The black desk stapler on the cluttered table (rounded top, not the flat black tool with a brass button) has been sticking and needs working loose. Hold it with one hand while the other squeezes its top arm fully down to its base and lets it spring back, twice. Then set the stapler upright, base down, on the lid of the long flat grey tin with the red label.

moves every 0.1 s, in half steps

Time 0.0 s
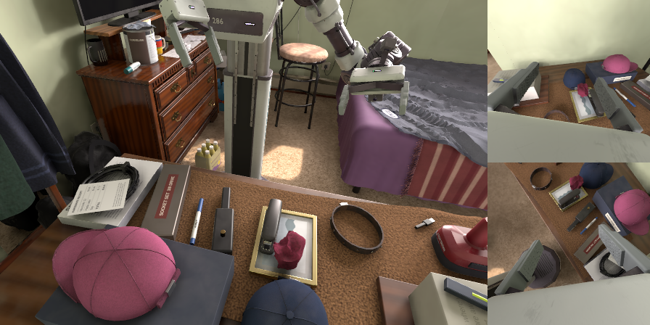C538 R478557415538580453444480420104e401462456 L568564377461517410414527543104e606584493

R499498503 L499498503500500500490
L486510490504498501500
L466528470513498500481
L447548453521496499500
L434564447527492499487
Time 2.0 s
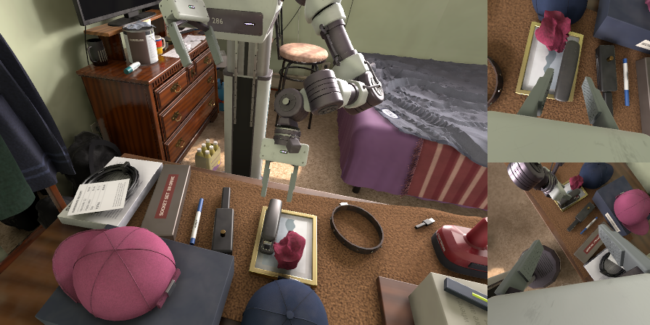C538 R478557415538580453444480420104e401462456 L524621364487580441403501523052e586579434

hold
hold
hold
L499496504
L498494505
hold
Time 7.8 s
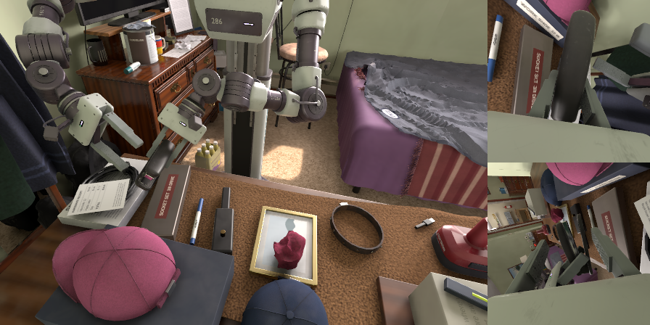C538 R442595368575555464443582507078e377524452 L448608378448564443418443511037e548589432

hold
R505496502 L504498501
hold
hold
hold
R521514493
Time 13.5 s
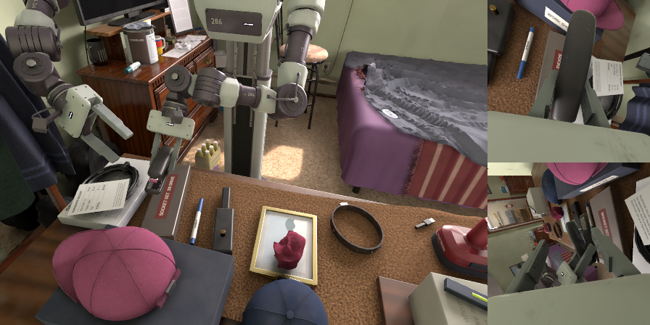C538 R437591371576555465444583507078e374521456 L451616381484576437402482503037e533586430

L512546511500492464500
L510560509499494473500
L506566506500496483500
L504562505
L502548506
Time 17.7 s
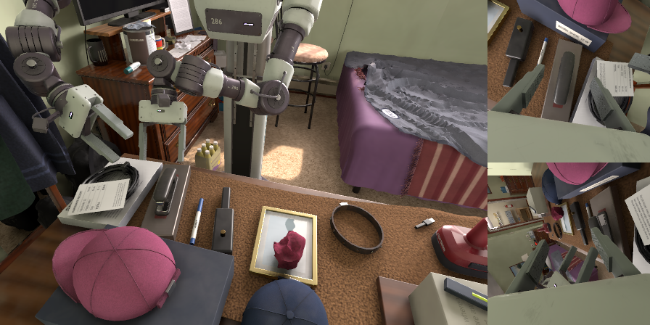C538 R437591371576555465444583507078e374521456 L452608383500578437400499499084e520585433

hold
hold
hold
hold
hold
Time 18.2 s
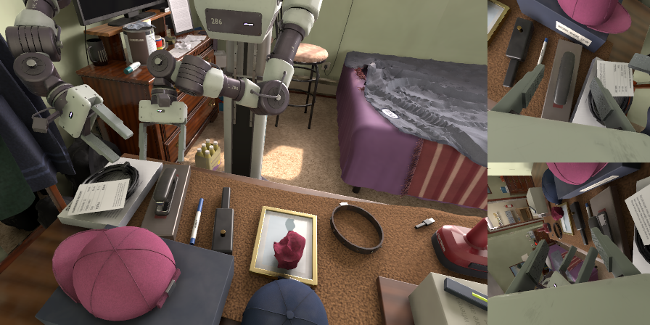C538 R437591371576555465444583507078e374521456 L452608383500578437400500499084e520585433

hold
hold
hold
hold
hold
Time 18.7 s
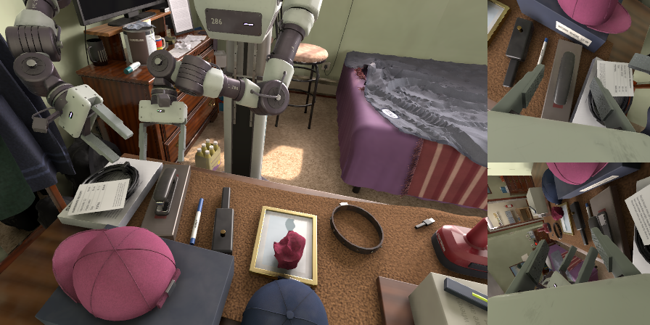C538 R437591371576555465444583507078e374521456 L452608383500578437400500499084e520585433

done
